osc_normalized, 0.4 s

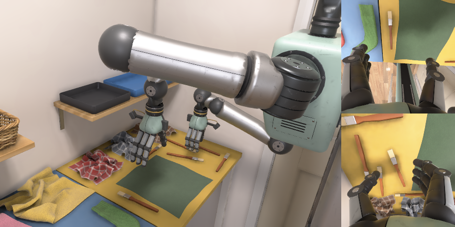R 456 -205 898, 0 0 -100, -8 100 0, 75, tips 0 -52 145, 23 41 146, 0 41 146, -23 41 146. L 465 137 1015, 0 0 -100, 0 -100 0, 126, tips 0 76 145, 23 -74 147, 0 -74 147, -23 -74 147. Base. Camera -24 854 1549, 47 -79 -41, -84 -54 8

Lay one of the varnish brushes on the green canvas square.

[0.083, -0.004, -0.068, 0.013, 0.001, 0.100, 0.23, 0.000, 0.065, 0.005, 0.000, -0.045, 0.002, 0.000, -0.045, 0.002, 0.000, -0.045, 0.002, 0.000, 0.000, 0.000, 0.000, 0.000, 0.000, -1.00, 0.000, 0.000, 0.000, 0.000, 0.000, 0.000, 0.000, 0.000, 0.000, 0.000, 0.000, 0.000, 0.000, 0.000, 0.000]
